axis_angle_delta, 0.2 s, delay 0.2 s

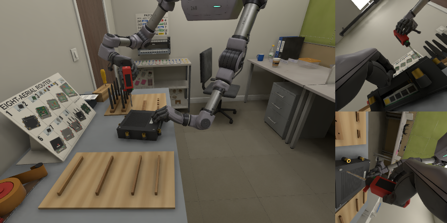R 409 -255 1105, 59 66 -46, -77 64 -7, 36, tips 14 14 124, 22 65 125, 5 64 125, -12 64 122, -31 62 110. L 437 -81 930, 53 -76 -38, -22 31 -93, 0, tips 16 -52 115, 21 -58 127, 5 -50 125, -11 -51 122, -29 -52 109. Base. Camera 1012 408 1366, -72 -51 -47, -57 82 -3

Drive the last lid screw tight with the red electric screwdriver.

right position: 0.1 -0.3 -0.4; rotation: 0.00 0.00 -1.00 0.5; gripper: 2.1; thumb: 0.1 4.0 -1.2; index: -0.2 -2.0 -0.8; middle: 0.0 -1.1 -0.4; ring: 0.0 -0.5 -0.1; little: 0.1 -0.3 -0.1
left position: -0.3 0.0 0.0; rotation: -0.80 -0.60 -0.06 0.5; thumb: -0.3 1.5 0.5; index: 0.0 0.3 -0.1; middle: 0.0 0.1 -0.1; ring: -0.1 -0.1 0.0; little: 0.0 0.0 0.0
base: 0.0 0.0 0.0
